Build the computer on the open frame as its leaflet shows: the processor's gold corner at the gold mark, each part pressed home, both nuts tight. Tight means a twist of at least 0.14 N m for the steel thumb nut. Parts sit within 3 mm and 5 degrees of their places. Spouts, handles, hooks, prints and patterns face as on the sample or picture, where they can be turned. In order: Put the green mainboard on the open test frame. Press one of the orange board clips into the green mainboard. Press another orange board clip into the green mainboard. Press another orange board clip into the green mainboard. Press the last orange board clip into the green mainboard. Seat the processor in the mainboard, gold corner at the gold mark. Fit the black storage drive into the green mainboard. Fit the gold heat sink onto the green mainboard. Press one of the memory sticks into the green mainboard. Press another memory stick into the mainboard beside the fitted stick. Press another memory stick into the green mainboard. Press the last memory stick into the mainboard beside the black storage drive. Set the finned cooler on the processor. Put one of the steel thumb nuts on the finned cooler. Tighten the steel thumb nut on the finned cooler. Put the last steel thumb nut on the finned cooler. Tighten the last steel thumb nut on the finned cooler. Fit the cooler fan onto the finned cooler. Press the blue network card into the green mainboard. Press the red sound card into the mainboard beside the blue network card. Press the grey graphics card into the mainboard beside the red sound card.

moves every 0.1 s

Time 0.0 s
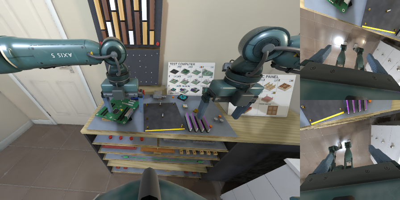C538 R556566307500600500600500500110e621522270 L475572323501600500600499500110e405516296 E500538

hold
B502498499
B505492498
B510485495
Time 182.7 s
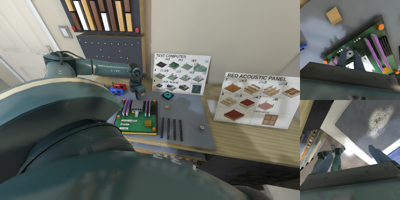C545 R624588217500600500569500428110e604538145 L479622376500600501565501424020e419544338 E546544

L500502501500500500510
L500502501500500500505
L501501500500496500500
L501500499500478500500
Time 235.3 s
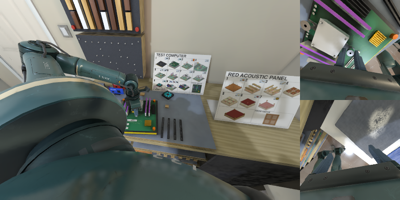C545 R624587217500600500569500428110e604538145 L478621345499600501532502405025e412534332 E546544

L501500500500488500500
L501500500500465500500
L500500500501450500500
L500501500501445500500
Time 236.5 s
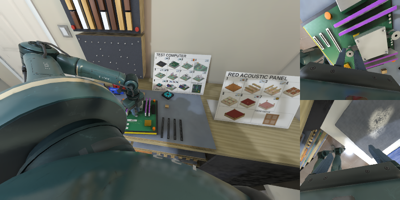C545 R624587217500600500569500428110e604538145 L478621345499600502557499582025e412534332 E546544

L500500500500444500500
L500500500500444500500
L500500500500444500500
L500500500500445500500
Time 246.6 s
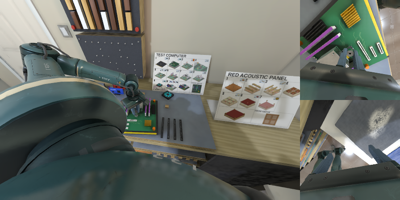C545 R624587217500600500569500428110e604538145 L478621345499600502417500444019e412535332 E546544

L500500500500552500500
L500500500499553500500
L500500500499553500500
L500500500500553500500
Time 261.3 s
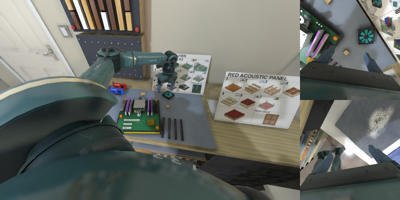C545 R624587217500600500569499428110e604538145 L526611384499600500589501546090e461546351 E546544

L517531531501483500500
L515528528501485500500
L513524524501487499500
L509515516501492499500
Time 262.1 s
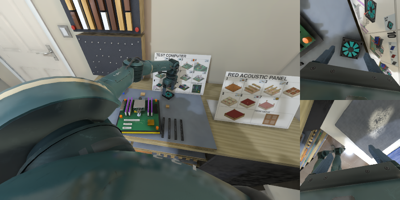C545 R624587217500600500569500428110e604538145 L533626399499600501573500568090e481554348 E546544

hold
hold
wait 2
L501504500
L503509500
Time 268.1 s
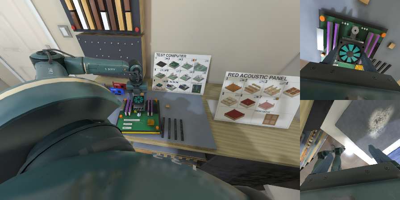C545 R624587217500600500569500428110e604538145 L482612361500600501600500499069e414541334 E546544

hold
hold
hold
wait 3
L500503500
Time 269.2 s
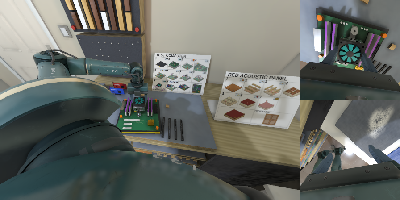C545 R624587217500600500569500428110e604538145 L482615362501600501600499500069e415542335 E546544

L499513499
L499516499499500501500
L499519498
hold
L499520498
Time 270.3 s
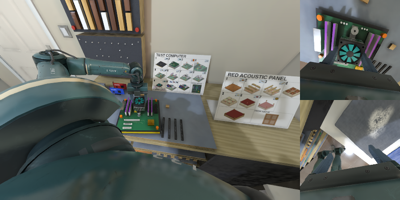C545 R624587217500600500569500428110e604538145 L482615362501600501600499500069e415542335 E546544

L499495498
L500493500
L500495500
hold
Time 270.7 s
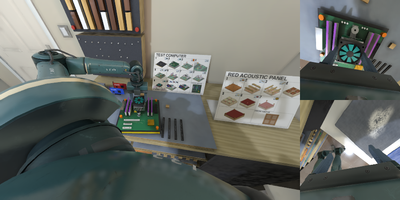C545 R624587217500600500569500428110e604538145 L482613361500600500600500500069e415542335 E546544

hold
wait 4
L501504501
L501508502500500501500
L501511501
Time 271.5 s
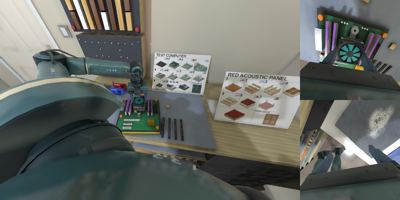C545 R624587217500600500569500428110e604538145 L482614362499600500600501500069e415542335 E546544

L500512499
L499515498
L499519498
L499520498
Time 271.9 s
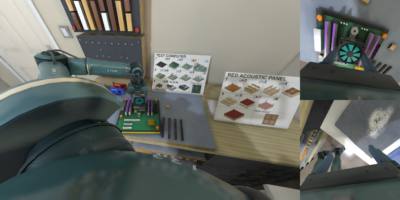C545 R624588217500600500569500428110e604538146 L482615363500600501600500500069e415542336 E546544

hold
hold
L499517498
L499513498
L499506498
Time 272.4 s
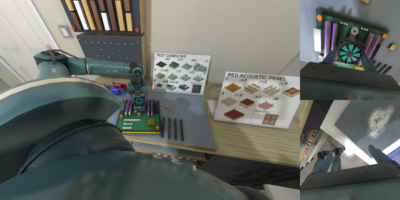C545 R624588217500600500569500428110e604538145 L482615362500600501600500500069e415542336 E546544

L499499498
L499496498
L499493499
L500495500
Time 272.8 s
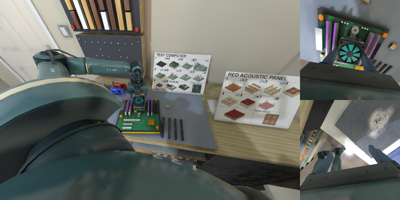C545 R624587217500600500569500428110e604538145 L482613361499600500600501500069e415542335 E546544

hold
hold
hold
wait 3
L500504500
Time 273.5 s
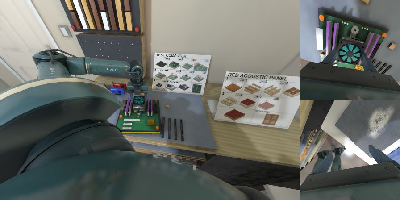C545 R624587217500600500569500428110e604538145 L482613361499600500600501500069e415542335 E546544

L500508500501500499500
L500511500
L499512499
L499512499
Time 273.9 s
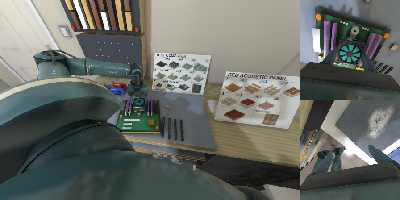C545 R624587217500600500569500428110e604538145 L482616362500600501600500500069e415542335 E546544

L499512499499500501500
L498513499
hold
L498512498
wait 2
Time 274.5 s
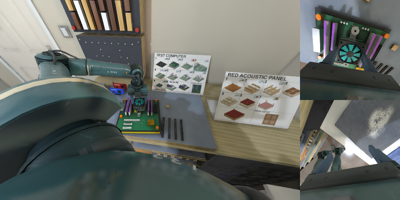C545 R624588217500600500569500428110e604538145 L482617362500600501600500500069e415542336 E546544

L498514498
L498515498
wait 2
L498511498
L499507499
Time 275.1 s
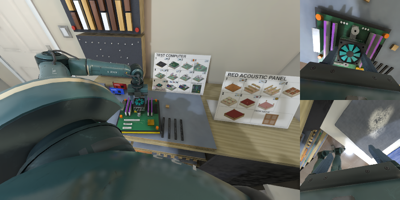C545 R624588217500600500569500428110e604538145 L482617362500600501600500500069e415542336 E546544

L499503499500500500500
L499499500
L500498500
hold
hold
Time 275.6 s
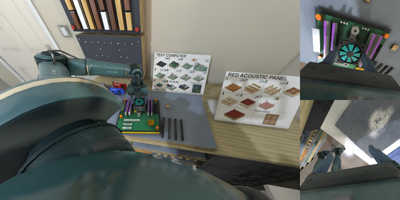C545 R624587217500600500569499428110e604538144 L482617361500600501600500500069e415542335 E546544

hold
hold
L499498500500500500510
hold
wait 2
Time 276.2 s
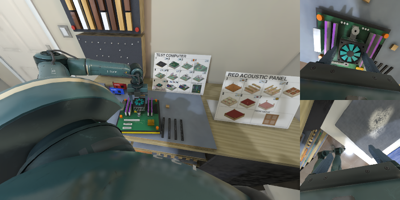C545 R624587217500600500569499428110e604538145 L482616361500600501600500500079e415542335 E546544

hold
hold
L500496499
L500489498500499500500
L500482494500497500500
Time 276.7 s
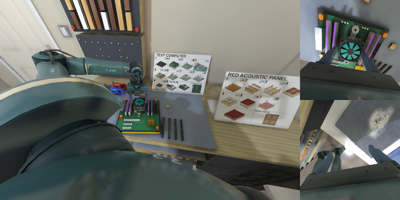C545 R624587217500600500569499428110e604538145 L482613361500600501600500501079e414542334 E546544

L500479488500494500461
L500485477500489500500
L500495469500485500500
L499504470500486500500
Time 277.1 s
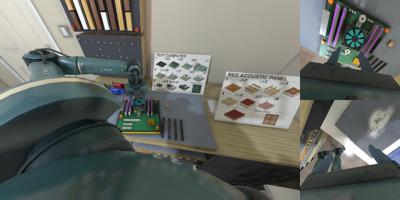C545 R624587217500600500569500428110e604538145 L482608350500600501598500518050e411540332 E546544

L500510477500489500500
L500513488499494500500
L500512495499498500500
L500507499
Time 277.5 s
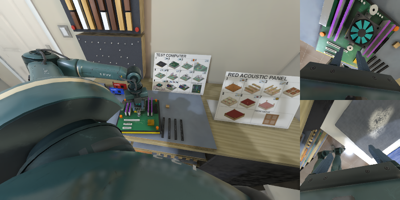C545 R624587217500600500569499428110e604538145 L482613345500600501597500526040e411540331 E546544

hold
hold
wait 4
L500505500
L500510500
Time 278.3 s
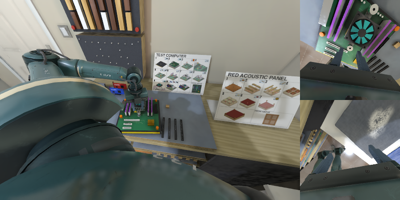C545 R624587217500600500569500428110e604538145 L482614345500600501597500526040e411540332 E546544

L500515500
L501518500
L501516500
L500512500
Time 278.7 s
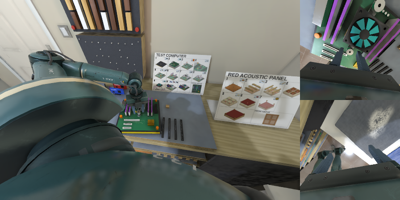C545 R624587217500600500569500428110e604538145 L482620345500600500597500526040e413542333 E546544

L500506500
hold
hold
L500500500500500500460
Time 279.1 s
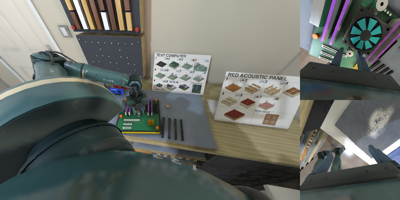C545 R624587217500600500569500428110e604538145 L482622346500600501597500526035e413542333 E546544

hold
hold
hold
hold
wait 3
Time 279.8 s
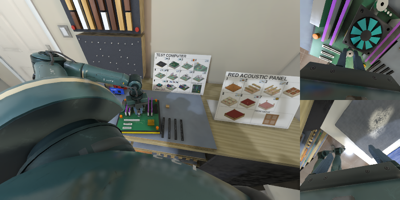C545 R624587217500600500569500428110e604538145 L482622346500600501597500526020e413542333 E546544

L500500500500507500500
L500500500500513500500
L500500500500514500500
L500500500500511500500
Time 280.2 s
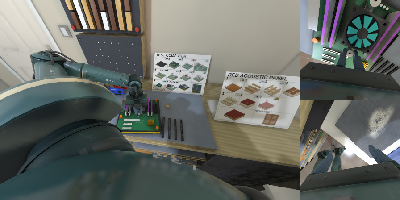C545 R624587217500600500569500428110e604538145 L482622345500600501599500511020e413542333 E546544

L501500500500508500500
L501500500500507500500
hold
hold
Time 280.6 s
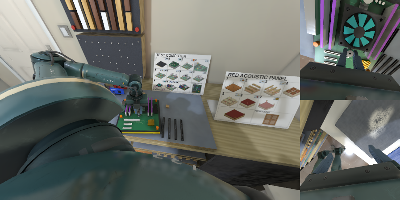C545 R624587217500600500569499428110e604538145 L482622345499600501600501502019e413542333 E546544

L500500501500501500510
L500500501500501500506
hold
L500500500
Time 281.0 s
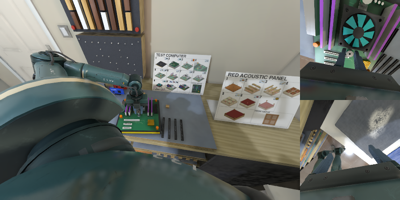C545 R624587217500600500569500428110e604538145 L482622346499600501600501502025e413542333 E546544

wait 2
L500496500
L500492500
L500485500
L500479499
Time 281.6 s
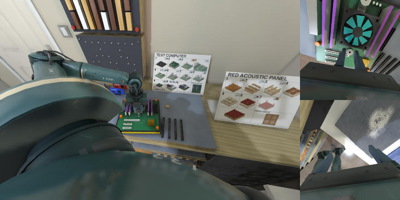C545 R624587217500600500569500428110e604538145 L482618346500600501600500501025e412541333 E546544

L499476499
L499478500
L500483500
L500489500
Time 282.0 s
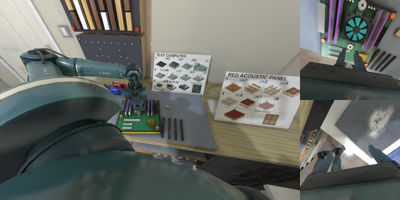C545 R624587217500600500569500428110e604538145 L482609345500600501600500502025e410540331 E546544

hold
L500499500
hold
hold
B499501500
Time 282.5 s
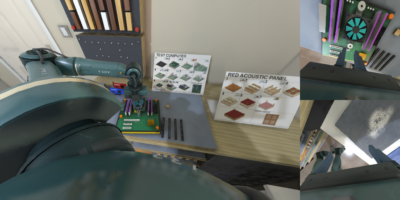C545 R624587217500600500569500428110e604538145 L482608345500600500600500502025e410540331 E546544

B496505500
B491511500
B487518500
B483523500
